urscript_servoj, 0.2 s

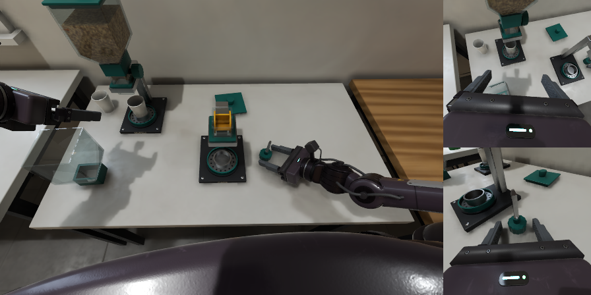R joints 42 84 -98 118 20 6 -124, 431 -213 20, 67 61 -42, 67 -74 0, 66. L joints 56 88 -33 130 -70 3 -73, 473 275 267, 57 -29 -77, -46 -89 0, 110. Torso joints 670. Base. Camera 123 -10 587, 54 -8 -84, -14 -99 0
servoj([0.7263, 1.4745, -1.7124, 2.0655, 0.3451, 0.1035, -2.1617]) # right
rq_move(102) # right
servoj([0.9776, 1.5397, -0.5820, 2.2641, -1.2143, 0.0505, -1.2668]) # left
rq_move(0) # left
set_torso([0.670])
set_base([0.000, 0.000, 0.0000])

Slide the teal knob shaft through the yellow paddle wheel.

servoj([0.7250, 1.4524, -1.7098, 2.0529, 0.3453, 0.0912, -2.1618]) # right
servoj([0.9774, 1.5414, -0.5820, 2.2653, -1.2129, 0.0513, -1.2663]) # left
set_base([0.000, 0.000, -0.0002])
